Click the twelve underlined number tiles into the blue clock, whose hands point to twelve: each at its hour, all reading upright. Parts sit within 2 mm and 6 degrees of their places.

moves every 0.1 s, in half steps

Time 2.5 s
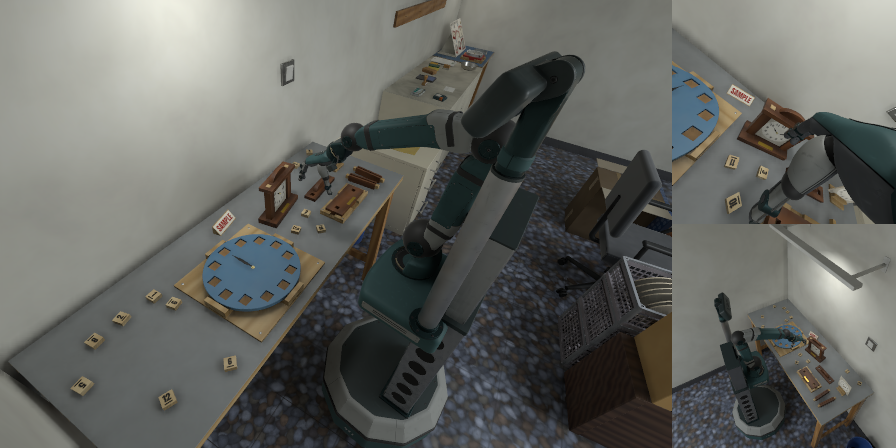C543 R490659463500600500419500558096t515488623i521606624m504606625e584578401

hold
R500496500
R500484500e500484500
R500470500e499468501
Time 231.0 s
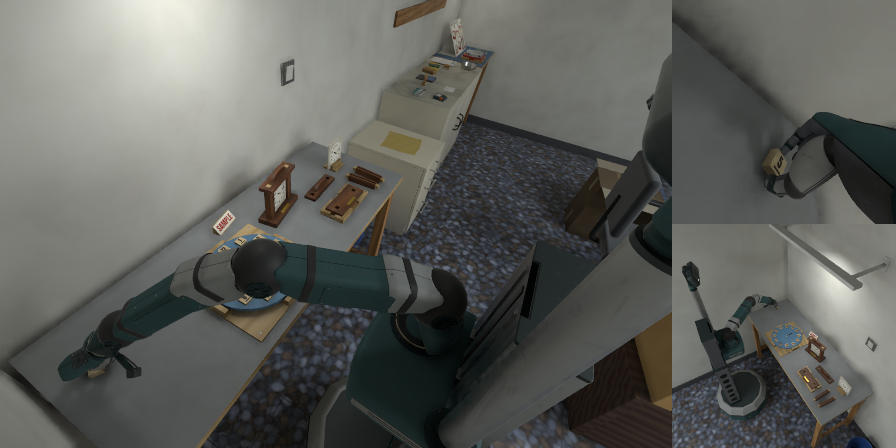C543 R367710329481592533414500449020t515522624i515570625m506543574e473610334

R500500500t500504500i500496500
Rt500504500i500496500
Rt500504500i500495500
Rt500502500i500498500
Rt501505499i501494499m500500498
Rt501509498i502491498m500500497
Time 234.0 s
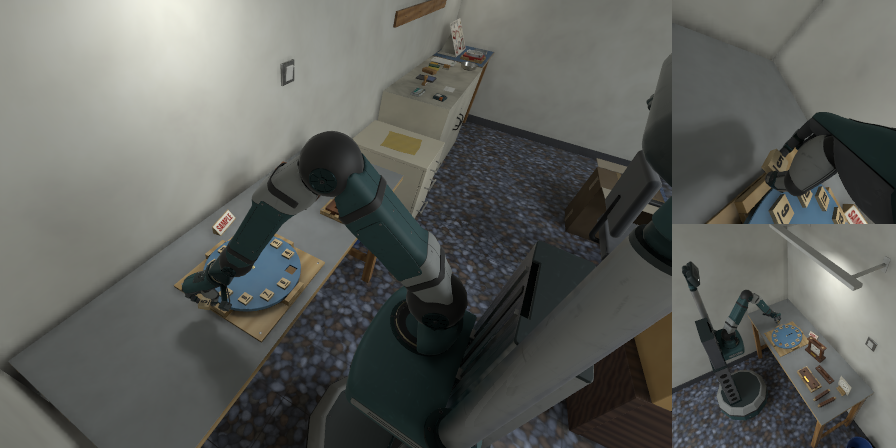C543 R425695372500599512401499512014t515526624i515566625m507545563e498570353

R603500583505516496500
R603500583505518496500
R603500583506520498500
R603500586506522498500
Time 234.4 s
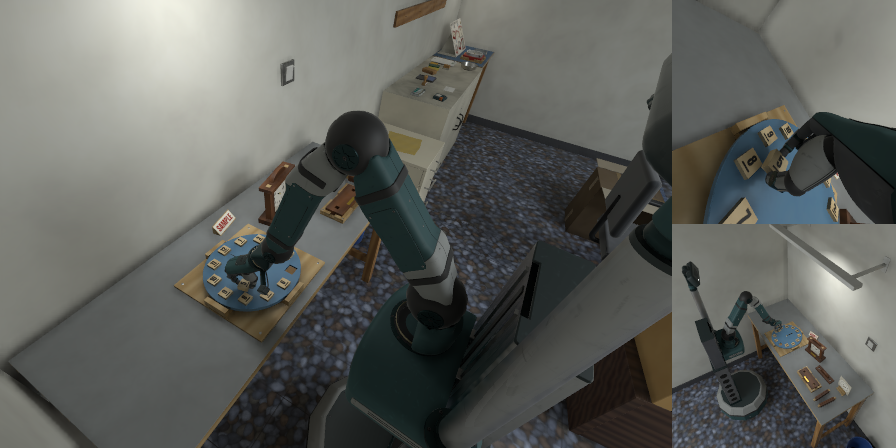C543 R448695389503599515403499525014t515526624i515566625m507545563e508564360

R603502586505522496500
R602502584505524496500
R597500578506524498500
R585500570505520496500
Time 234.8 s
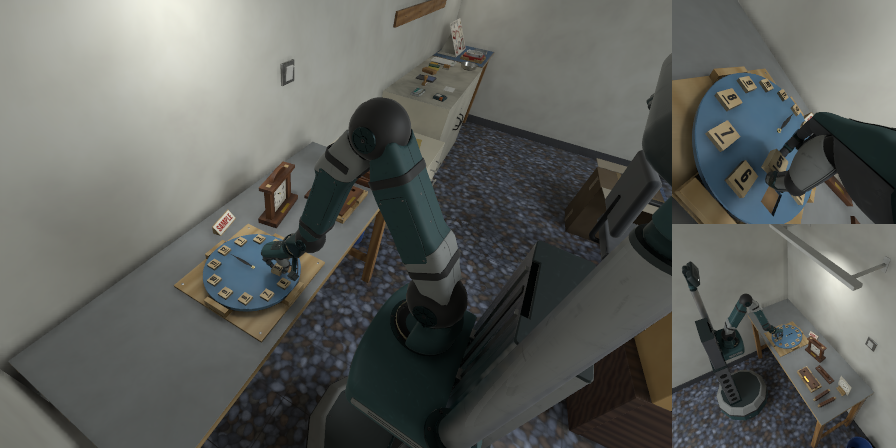C543 R469695404507598517409499541014t515526624i515566625m507545563e517561367

R561506551503514497500
R534512531502508499500
R514512517502504499500
R505508509
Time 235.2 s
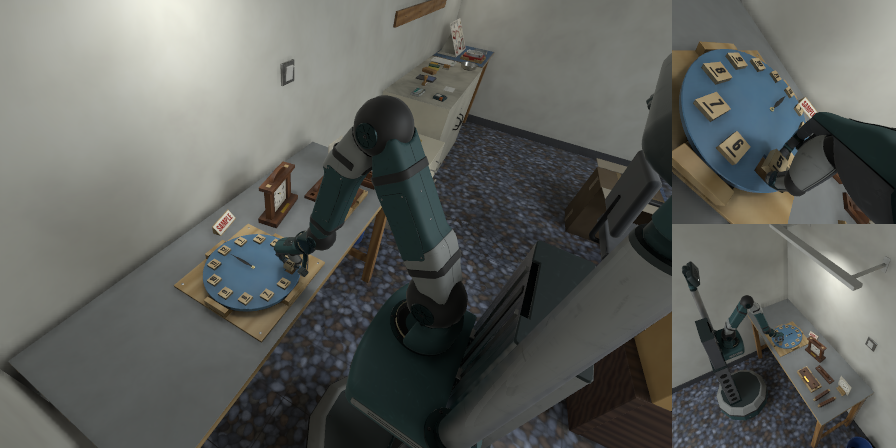C543 R475697410509598517411500546014t515526624i515566625m507545563e519562371

hold
hold
R501500502
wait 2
R500502500
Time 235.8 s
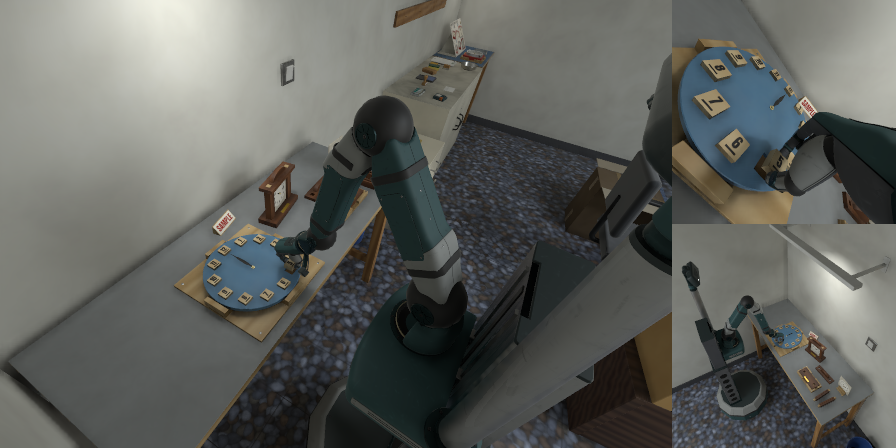C543 R475698410509598517411500546014t515526624i515566625m507545563e519562372

R502502499500502500500
R502506499498502501500
R502512499498502501500
R500516500
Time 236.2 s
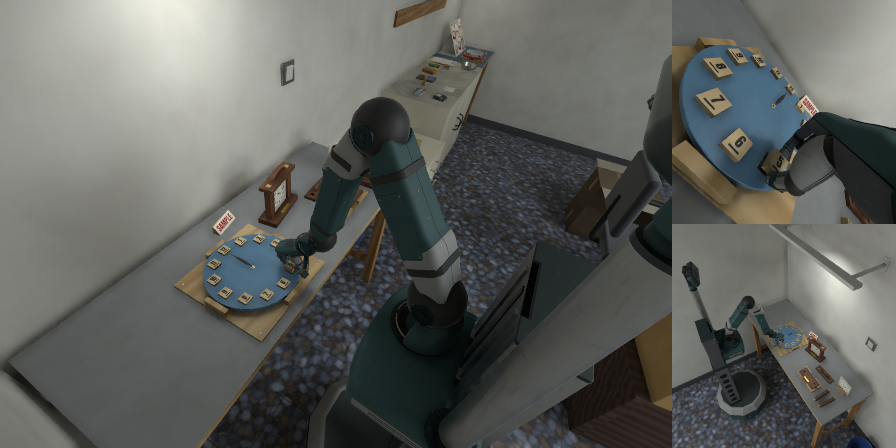C543 R476700410509598517412500548014t515526624i515566625m507545563e518563373

R500516500
R500510500t500510498
R500504500
R500502500
